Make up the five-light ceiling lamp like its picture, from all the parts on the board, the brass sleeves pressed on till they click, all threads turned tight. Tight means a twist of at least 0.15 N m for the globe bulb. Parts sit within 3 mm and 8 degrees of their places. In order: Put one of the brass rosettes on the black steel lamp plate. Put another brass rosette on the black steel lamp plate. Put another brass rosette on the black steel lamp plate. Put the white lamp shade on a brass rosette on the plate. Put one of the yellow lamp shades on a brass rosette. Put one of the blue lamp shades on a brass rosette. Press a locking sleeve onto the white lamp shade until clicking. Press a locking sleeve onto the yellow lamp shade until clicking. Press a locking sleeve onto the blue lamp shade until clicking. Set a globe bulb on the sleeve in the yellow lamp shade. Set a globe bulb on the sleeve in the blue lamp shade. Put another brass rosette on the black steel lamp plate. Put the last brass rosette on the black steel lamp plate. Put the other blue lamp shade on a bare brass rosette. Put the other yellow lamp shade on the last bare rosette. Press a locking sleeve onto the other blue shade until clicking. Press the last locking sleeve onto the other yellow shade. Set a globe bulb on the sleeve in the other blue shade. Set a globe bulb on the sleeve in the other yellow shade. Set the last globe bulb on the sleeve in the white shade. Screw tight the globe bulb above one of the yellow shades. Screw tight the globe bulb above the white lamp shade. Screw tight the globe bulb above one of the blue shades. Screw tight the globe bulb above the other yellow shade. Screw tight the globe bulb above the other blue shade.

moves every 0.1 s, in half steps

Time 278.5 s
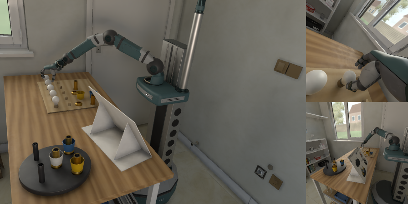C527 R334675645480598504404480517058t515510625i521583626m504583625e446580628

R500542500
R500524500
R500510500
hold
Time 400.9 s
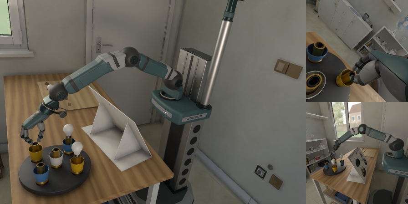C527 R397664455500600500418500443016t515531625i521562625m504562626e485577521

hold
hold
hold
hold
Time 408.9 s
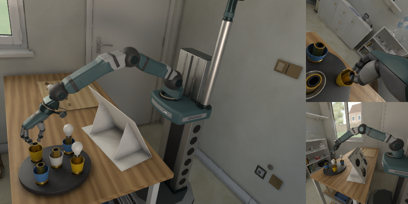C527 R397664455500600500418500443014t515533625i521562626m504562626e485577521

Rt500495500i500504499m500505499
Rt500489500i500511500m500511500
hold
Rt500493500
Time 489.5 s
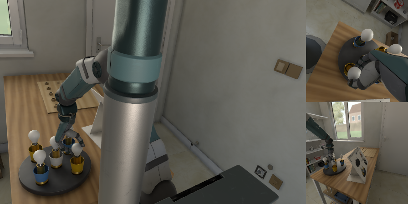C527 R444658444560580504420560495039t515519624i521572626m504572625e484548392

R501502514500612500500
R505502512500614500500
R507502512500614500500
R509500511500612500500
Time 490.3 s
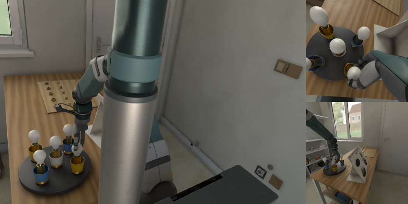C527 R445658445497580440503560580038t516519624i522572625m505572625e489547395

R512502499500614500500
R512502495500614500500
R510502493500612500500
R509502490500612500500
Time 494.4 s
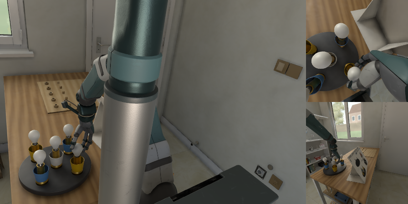C527 R446659445472580447537560571053t515513625i521580625m504581625e492545393

Rt500505500i500495500m500495500
hold
Rt500505500i500495500m500495500
Rt500504500i500495500m500495500
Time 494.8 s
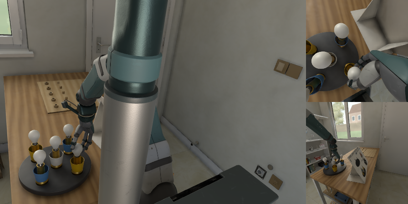C527 R446659445472580447537560571043t515517625i521575625m504575625e492545393

Rt500499500i500495500m500495500
Ri500498500m500495500
Rt500504499i500498499m500499499
Rt501514498i500493499m500498499
Rt501521496i500488498m500494498
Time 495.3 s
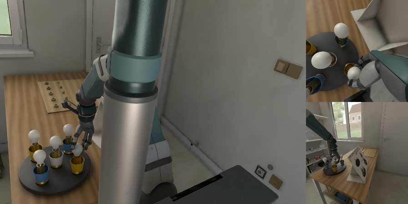C527 R446659445472580447537560571039t515518624i521573625m504573625e492545393

Rt501521495i500486497m500493498
R502500500500506500500t501521496i499485497m500491498
R502500500500520500500
R504500498500544500500t502521495
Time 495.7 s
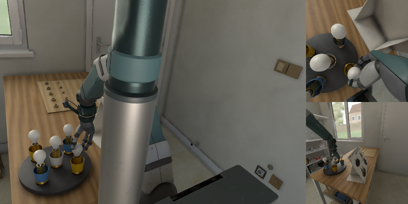C527 R446659445466580450544560567038t514519624i521572625m504572625e492544393

R506502494500570500500t502522495
R509502490500592500500
R507502488498606500500
R505502488498612500500
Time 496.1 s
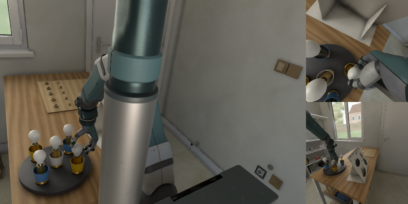C527 R446659445442580484577560522038t514519624i521571625m504572625e494542389

R503502486498614500500
R499500486500610500500
R497500486498604500500t508522496i499487497
R497502490498584500500
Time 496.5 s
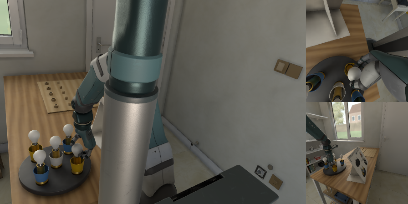C527 R446659444447580529570560462037t508519624i523571625m504571625e493540386

R496502494500558500500t512522496
R498500500500534500500t514522495m500493498
hold
Rt517522495i497487496m500494498
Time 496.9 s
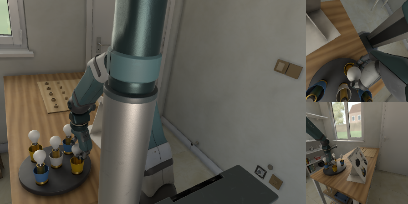C527 R446659443454580539561560449035t506520624i523571625m504570625e492540385

hold
Rt519522495i497486496
Rt510511499i499493499m500497500
Rt499500500i501500500m500501500
Rt499498500i501502500m500503500
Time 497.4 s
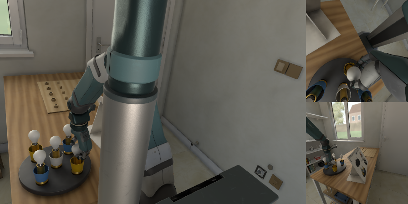C527 R446659443454580539561560449037t507519624i522572625m504570625e492540385

Rt500496500i501504500m500505500
Rt503491500i500510500m500512500
Rt507491500m500511500
Rt507495500i499506500m500507500
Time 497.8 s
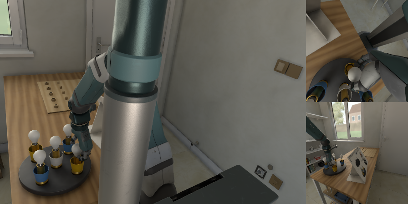C527 R446659444454580539561560448054t509511624i522581625m504581625e492540385

Rt506499500
Ri499500500
Rt502501501
hold
hold
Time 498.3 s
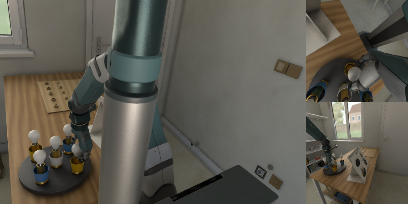C527 R446659444454580539561560448057t515511625i521582625m504583625e492540385

R502494498
R506484494
R506466494
R504444496
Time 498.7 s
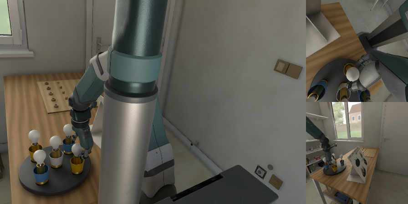C527 R447654443454580539561560449057t515511625i521582625m504583625e494538383

R500438500500488500500
R498446504500462500500
R496462508500432500500
R491478510500408500500
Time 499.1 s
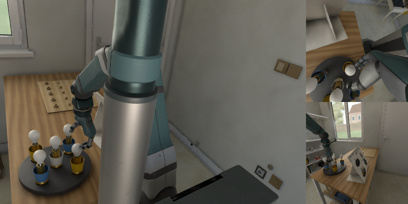C527 R446643443443580521575561474057t515511625i521582625m504583625e499535378

R487488511500394500500
R483492513500388500500
R481494515500388500500
R479496513500388500500
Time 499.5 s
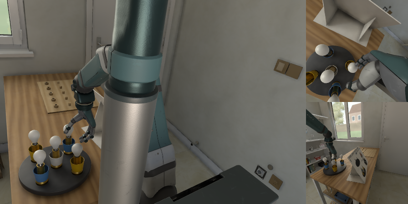C527 R443642444447580472571560537057t515511625i521582625m504583625e497537382

R477496511500388500500
R476496509500388500500
R476496509502388500500
R476496507502388502500
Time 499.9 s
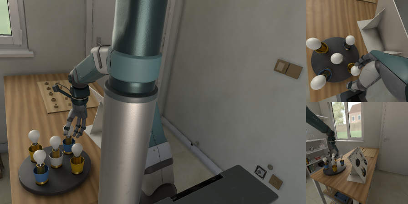C527 R439641445485580442520560577057t515511625i521582625m504583625e493541388

R474496505500388500500
R474496501500388500500
R474498499500388500500
R476496497500388500500
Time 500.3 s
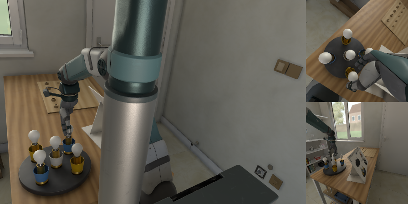C527 R436640445527580446464560571057t515511625i521582625m504583625e487546392

R478496497500390500500
R480496495500388500500
R480496495500388500500
R482496493500390500500
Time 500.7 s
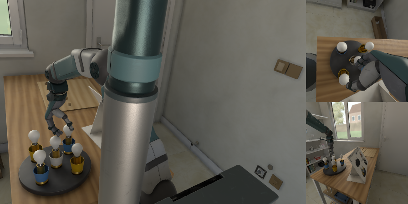C527 R432639446559580490421560513057t515511625i521582625m504583625e482548391

R486496493500390500500
R488496493500388500500
R488496495500388500500
R490496495500388500500
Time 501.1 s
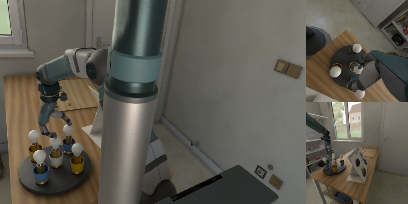C527 R429638446547580537437560451057t515511625i521582625m504583625e481547388

R492496498500388500500
R494496500500388500500
R494498502500388500500
R494498504500388500500
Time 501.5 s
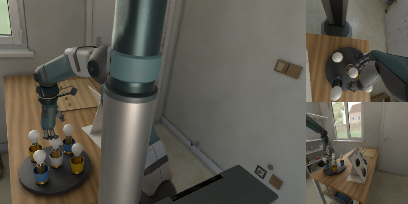C527 R426638447510580560485560422057t515511625i521582625m504583625e482545385

R494500506500392500500
R496502508500400500500
R496506508500420500500
R498512506500450500500
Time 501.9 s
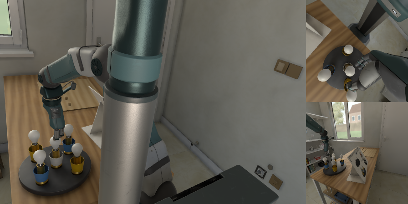C527 R423639448466580550544561434057t515511625i521582625m504583625e484543384

R498510502500476500500
R498504500500492500500
R500500500
hold
hold
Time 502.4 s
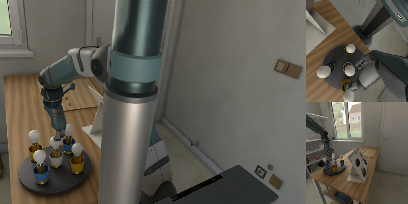C527 R423640448463580548548561437057t515511625i521582625m504583625e484543385

R500510500t500502500i500498500m501499500
R500524500t501509499i500494500m501497500
R500540500t500503500i500498500m500499500
R500550500t500511499i500493500m500495500
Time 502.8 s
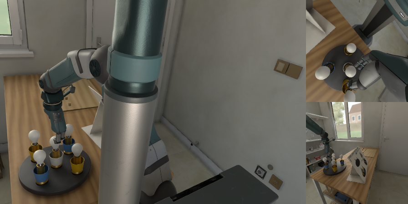C527 R423645448463580548548561437048t516516624i521578625m504581625e483545386

R500554500t499497500i500502500m500499500
R498550502
R498538504t500494500m500502500
R496524506
